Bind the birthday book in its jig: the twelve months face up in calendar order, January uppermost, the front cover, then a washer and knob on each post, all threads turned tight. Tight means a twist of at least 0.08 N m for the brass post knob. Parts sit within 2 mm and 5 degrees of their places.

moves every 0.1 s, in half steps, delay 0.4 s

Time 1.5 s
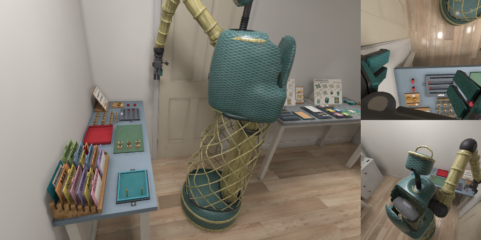C529 R462622649500600501490500400112e498463595

hold
R500500498
R502502496
R507504490498498496500e500500508
R511508485494496494500e501498514
R515512479494494494500e501500518
R522514473492492492500e501498522
R526516465493492490500e500498528
R528518462491490487500e500500534
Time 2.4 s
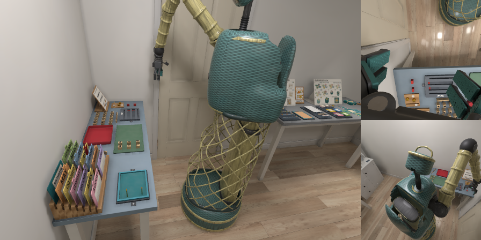C529 R463623648501600500491500400112e498463596

R530516458489488485500e502500538
R533516456489488485500e502500542
R535514454489486485500e503500544
R537512450489482485500e503500548
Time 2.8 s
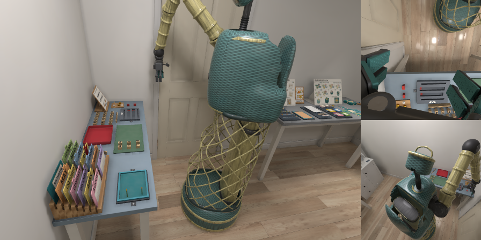C529 R467626642507600495496495400112e498463600

R535508450491480485500e505500552
R533506452491480485500e507502554
R531504454491478487500e507504558
R528500458493478490500e509504561
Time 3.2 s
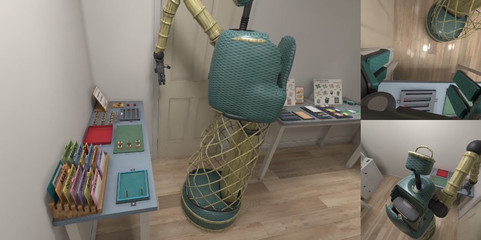C529 R475630632519597489505487401112e499463609

R524496459492476492500e511504561
R520496461494476494500e513508561
R514492465496476498500e514508563
R506490468496474502500e514508563
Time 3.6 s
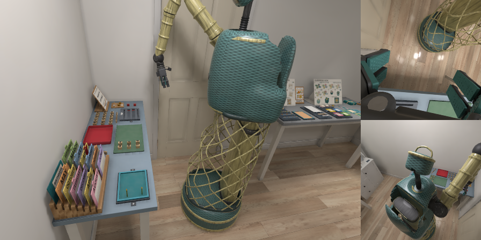C529 R482632622531594486519480404112e500463620

R500488470498474504500e515510561
R496488472498476506500e515512559
R489486475499478510500e517512559
R481484477499480514500e517512557
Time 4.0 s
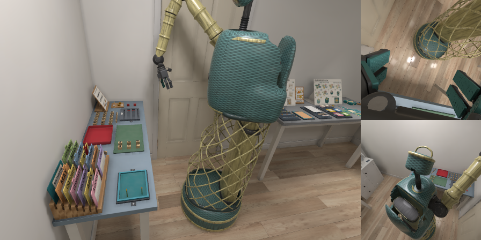C529 R486631613537592489535475410112e503464633

R477482477499482516500e517512553
R475482479499482516500e517512549
R471480480499484518500e517512545
R469478480501486518500e518512543
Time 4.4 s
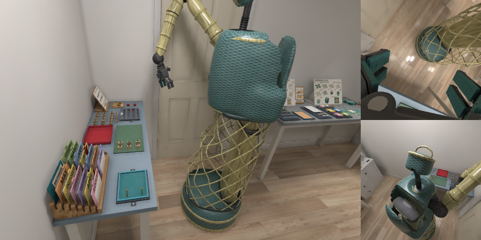C529 R485628607534594495553477418112e506466645

R471478482501488518500e516512539
R471480484499490518500e514510535
R471478484499492518500e514508531
R475480487499494516500e513508525
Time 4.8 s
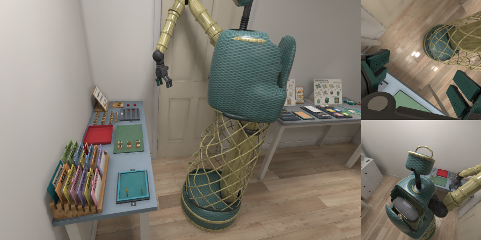C529 R479624603523597499566484427112e510468656

R479482489499496512500e511506521
R482486491499496510500e507506516
R486490493500496508500e507504514
R492492496500498506500e506502508
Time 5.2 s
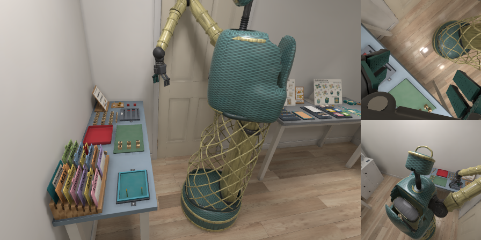C529 R473619599509600501573494432112e513471663

hold
R500498498
R500500498
hold
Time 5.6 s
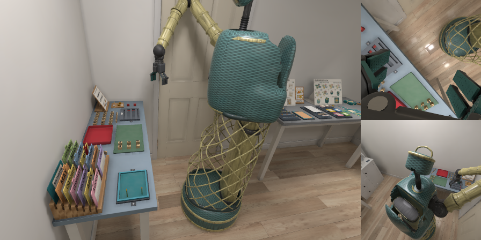C529 R469616597501600500576499435112e515472667

hold
B500500502
B500500506
B500500513
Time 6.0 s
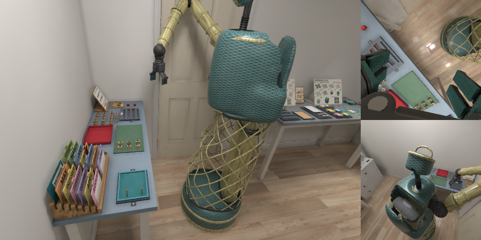C529 R468616597500600500576500435112e515472667

B500500520
B500500527
R498500496 B500500533
B500500539
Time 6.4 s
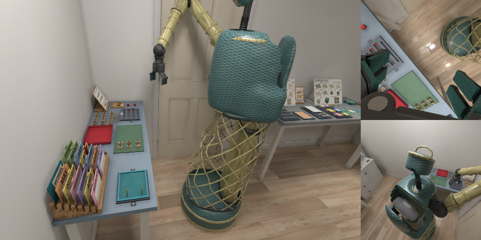C529 R468616596500600500576500436112e514472667

B500500546
B500500551
B500500556
B500500562
